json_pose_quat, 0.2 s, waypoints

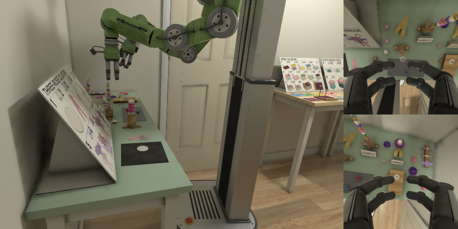R 532 -261 215, 42 -6 -91, 34 -91 22, 22, tips 18 -19 131, 18 19 131, -18 19 131, -18 -19 130. L 531 2 184, 2 -1 -100, 21 -98 1, 23, tips 19 20 131, 18 -19 131, -18 -19 130, -18 19 131. Base. Camera 336 1015 378, -8 -94 -33, -100 7 4
{"right": {"position": [0.532, -0.261, 0.215], "rotation": [0.074, 0.957, 0.194, 0.202], "gripper": 0.022, "thumb": [0.018, -0.019, 0.131], "index": [0.018, 0.019, 0.131], "middle": [-0.018, 0.019, 0.131], "ring": [-0.018, -0.019, 0.130]}, "left": {"position": [0.531, 0.002, 0.184], "rotation": [0.004, 0.994, 0.108, 0.011], "gripper": 0.023, "thumb": [0.019, 0.020, 0.131], "index": [0.018, -0.019, 0.131], "middle": [-0.018, -0.019, 0.130], "ring": [-0.018, 0.019, 0.131]}, "base": [0.000, 0.000, 0.000]}

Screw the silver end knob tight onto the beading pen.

{"right": {"rotation": [0.075, 0.957, 0.194, 0.202], "ring": [-0.018, -0.018, 0.130]}, "left": {"position": [0.517, 0.021, 0.205], "rotation": [0.026, 0.992, 0.108, 0.060], "thumb": [0.019, 0.020, 0.130]}}
